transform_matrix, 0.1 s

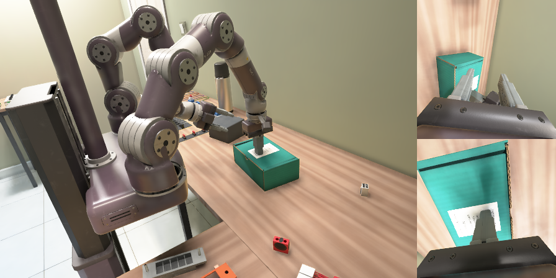R 456 -5 973, 1 0 -100, -100 6 -1, 0. L 403 124 1060, 86 -6 -50, 50 -3 86, 50. Base. Camera -13 -738 1461, 32 84 -44, 90 -41 -13
right matrix: -0.056 -0.998 0.009 0.456 -0.998 0.056 0.002 -0.005 -0.003 -0.008 -1.000 0.973; gripper: 0.000
left matrix: 0.062 0.501 0.863 0.403 0.998 -0.026 -0.057 0.124 -0.006 0.865 -0.502 1.060; gripper: 0.050
base: 0.000 0.000 0.000

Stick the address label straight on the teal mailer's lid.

right matrix: -0.056 -0.998 0.007 0.455 -0.998 0.056 0.003 -0.005 -0.003 -0.007 -1.000 0.973
left matrix: 0.056 0.500 0.864 0.411 0.998 -0.025 -0.050 0.170 -0.004 0.865 -0.501 1.072
